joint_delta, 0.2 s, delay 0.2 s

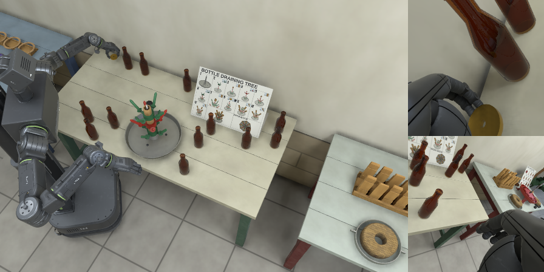R joints 137 86 -122 129 76 -72 44, 439 -329 349, 0 0 -100, 100 0 0, 81, tips 13 -10 103, 18 89 104, 3 90 105, -11 90 102, -24 88 86. L joints -19 52 35 65 73 -51 -35, 338 681 54, 0 1 -100, -97 -24 -1, 39, tips 13 -11 104, 20 -64 105, 5 -63 105, -8 -34 48, -18 -34 43. Torso joints 708. Base. Camera 666 -1094 1727, 7 54 -84, 99 -16 -1

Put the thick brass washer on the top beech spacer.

L357443570829410468638485t500481497i499507499m500510497r500499499l500500500 B500500500
